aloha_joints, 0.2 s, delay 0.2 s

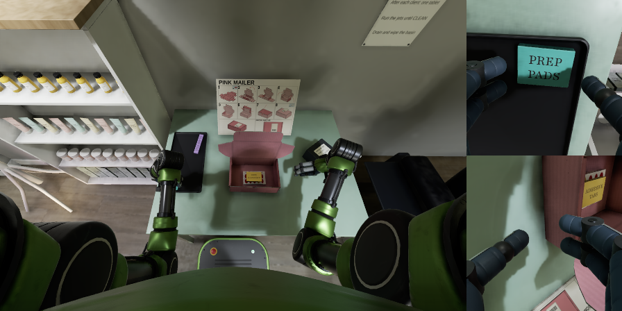R joints 26 2 109 1 -107 -115, 442 -301 107, 6 63 -77, -3 77 63, 28, tips 0 -23 145, 12 22 146, -12 22 146. L joints 1 -7 110 -40 -97 -102, 416 298 52, -1 0 -100, 6 100 0, 69, tips 0 44 146, 12 -42 147, -12 -42 146. Torso joints 672. Base. Head 0 60. Camera 99 0 861, 50 0 -87, 0 -100 0
[0.020, -0.127, 1.921, -0.702, -1.694, -1.778, 0.54, 0.000, 0.044, 0.146, 0.012, -0.042, 0.147, -0.012, -0.042, 0.146, 0.452, 0.030, 1.900, 0.020, -1.862, -2.000, 0.22, 0.000, -0.023, 0.145, 0.012, 0.022, 0.146, -0.012, 0.022, 0.146, 0.672, 0.000, 0.000, 0.000, 0.001, 1.047]

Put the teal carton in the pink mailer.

[0.001, -0.141, 1.862, -0.698, -1.638, -1.718, 0.55, 0.000, 0.044, 0.146, 0.012, -0.042, 0.147, -0.012, -0.042, 0.146, 0.451, 0.030, 1.899, 0.020, -1.862, -2.000, 0.22, 0.000, -0.023, 0.145, 0.012, 0.022, 0.147, -0.012, 0.022, 0.146, 0.672, 0.000, 0.000, 0.000, 0.002, 1.047]
